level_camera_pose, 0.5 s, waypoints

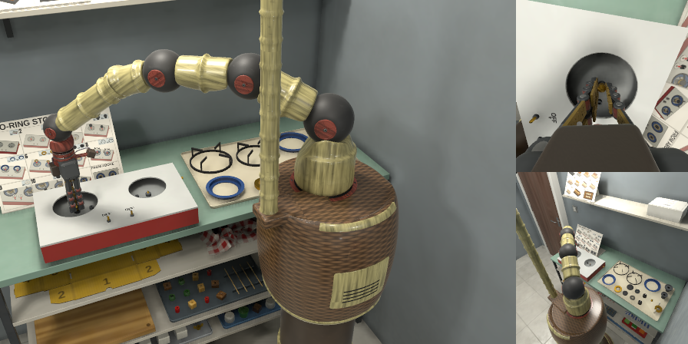R -584 999 1335, 0 100 -1, -57 0 82, 15. Base. Camera 1079, 0 55 84, 100 -1 0
R354750584500600499443500582015 B500500500

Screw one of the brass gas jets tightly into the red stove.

R354750584501600500545500589008
